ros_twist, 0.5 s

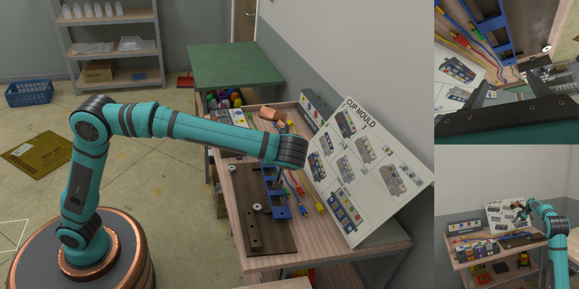R 822 74 998, -4 69 -73, -100 -7 0, 80. Camera 706 -725 1671, -8 79 -61, 99 10 0

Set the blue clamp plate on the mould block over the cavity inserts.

twist: {linear: {x: 0.001, y: 0.000, z: -0.077}, angular: {x: 0.01, y: -0.01, z: 0.11}}
gripper: {position: 0.080}
